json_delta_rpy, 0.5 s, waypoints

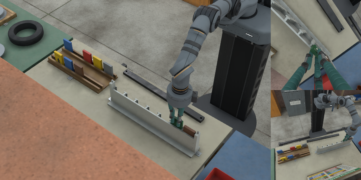R 694 88 939, 0 -1 -100, -100 0 0, 19. Base. Camera 1606 655 2254, -52 -45 -73, -64 77 -2

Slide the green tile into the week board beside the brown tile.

{"arm": {"position": {"x": -0.2, "y": 0.1, "z": -16.5}, "rotation": {"roll": 0.0, "pitch": -0.2, "yaw": 0.0}, "grip": 0.10}}
